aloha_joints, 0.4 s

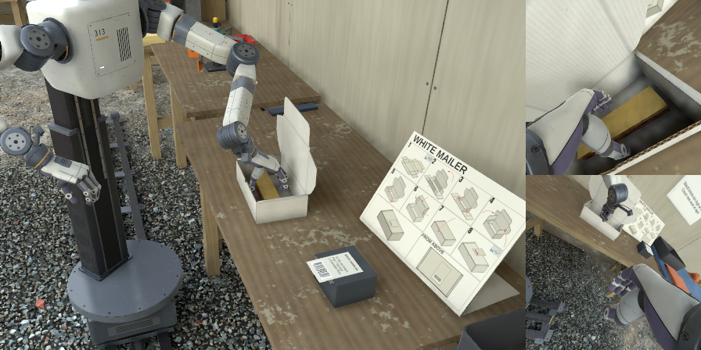R joints 36 106 -85 137 34 -7 29, 298 -319 143, 8 6 -100, 77 63 10, 32, tips 15 23 124, 20 70 126, 4 70 126, -12 71 121, -28 73 109. L joints 68 20 -101 79 38 -85 120, 595 129 33, 0 0 -100, -68 -73 0, 88, tips 15 3 124, 21 -104 124, 4 -96 125, -12 -96 122, -28 -96 106. Torso joints 762. Base. Camera 1293 -986 883, -46 72 -52, 84 54 1
[1.178, 0.344, -1.767, 1.378, 0.655, -1.486, 2.100, 0.91, 0.015, 0.003, 0.124, 0.021, -0.104, 0.124, 0.004, -0.096, 0.125, -0.012, -0.096, 0.122, -0.028, -0.096, 0.106, 0.631, 1.850, -1.487, 2.395, 0.590, -0.124, 0.504, 0.33, 0.015, 0.023, 0.124, 0.020, 0.070, 0.126, 0.004, 0.070, 0.126, -0.012, 0.071, 0.121, -0.028, 0.073, 0.109, 0.762, 0.000, 0.000, 0.000]

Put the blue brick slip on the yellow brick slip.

[1.191, 0.355, -1.757, 1.401, 0.664, -1.503, 2.095, 0.87, 0.015, 0.002, 0.124, 0.021, -0.096, 0.125, 0.004, -0.097, 0.126, -0.012, -0.097, 0.122, -0.027, -0.097, 0.107, 0.633, 1.850, -1.489, 2.395, 0.589, -0.123, 0.504, 0.34, 0.015, 0.024, 0.124, 0.020, 0.070, 0.126, 0.004, 0.071, 0.126, -0.012, 0.070, 0.121, -0.028, 0.073, 0.109, 0.762, 0.000, 0.000, 0.000]
